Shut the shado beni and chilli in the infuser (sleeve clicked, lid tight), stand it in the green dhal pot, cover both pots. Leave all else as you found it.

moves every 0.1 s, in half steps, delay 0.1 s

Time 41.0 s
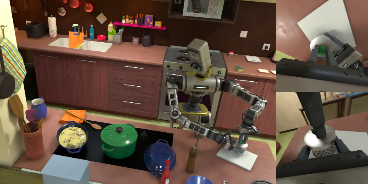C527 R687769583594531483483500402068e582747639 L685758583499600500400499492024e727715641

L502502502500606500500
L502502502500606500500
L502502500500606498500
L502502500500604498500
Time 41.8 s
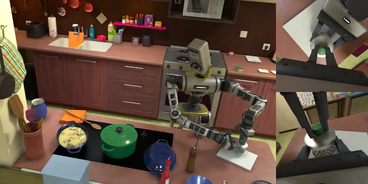C527 R688769583594531483483500402068e582747639 L685758583500600500492500600024e727714641

L502500500500604500500
L502500500498604500500
L502500500498604500500
L502500500500604500500
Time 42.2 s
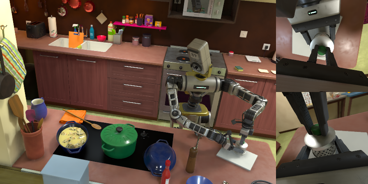C527 R688769583594531483483500402068e582747639 L685758584500600500565500576024e727713641

L500500500500604500500
L500500500500602500500
L500500500500596500500
L500500500500586500500
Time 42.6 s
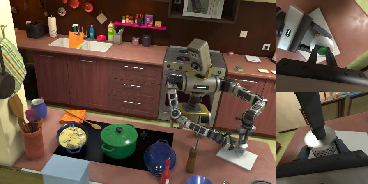C527 R688769583594531483482500402068e582747639 L685758584500600500600500510024e727713641

L500500500500568500500
L500500500500552500500
L500498500500528500500
L500498500500510500500
